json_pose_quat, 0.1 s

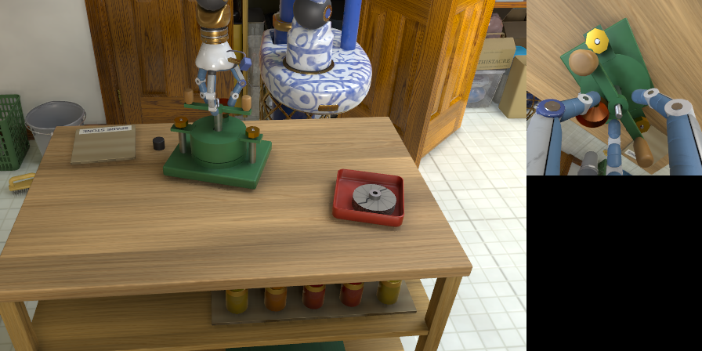R 473 -283 167, 8 2 -100, 25 -97 0, 47, tips 0 -30 146, 30 18 147, -26 15 147. Base. Camera 1572 -287 761, -80 8 -59, 9 100 2
{"arm": {"position": [0.473, -0.283, 0.167], "rotation": [0.007, -0.991, -0.128, -0.039], "gripper": 0.047, "thumb": [0.000, -0.030, 0.146], "index": [0.030, 0.018, 0.147], "middle": [-0.026, 0.015, 0.147]}, "base": [0.000, 0.000, 0.000]}

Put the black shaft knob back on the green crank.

{"arm": {"position": [0.472, -0.284, 0.196], "gripper": 0.050, "thumb": [0.000, -0.033, 0.146], "index": [0.030, 0.017, 0.146], "middle": [-0.029, 0.017, 0.147]}}
